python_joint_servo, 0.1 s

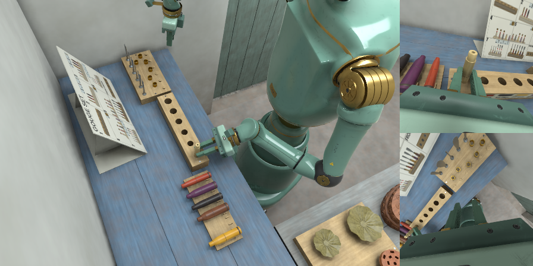R joints 74 47 -62 101 119 -127 -67, 498 -263 1016, 6 -2 -100, -34 -94 -1, 26. L joints 7 24 -49 107 -31 -68 -84, 459 143 840, 93 6 -36, 7 -100 0, 19. Torso joints 360. Base. Camera 621 643 1814, -16 -50 -85, -98 21 6
right.servo_j([1.285, 0.819, -1.089, 1.756, 2.068, -2.212, -1.177])
right.gripper.move(0.026)
left.servo_j([0.117, 0.426, -0.861, 1.876, -0.540, -1.179, -1.467])
left.gripper.move(0.019)
torso.move(0.360)
base.move(0.000, 0.000, 0.000)

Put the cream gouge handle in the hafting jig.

right.servo_j([1.285, 0.819, -1.089, 1.755, 2.068, -2.212, -1.177])
left.servo_j([0.118, 0.424, -0.864, 1.858, -0.552, -1.169, -1.456])
left.gripper.move(0.000)
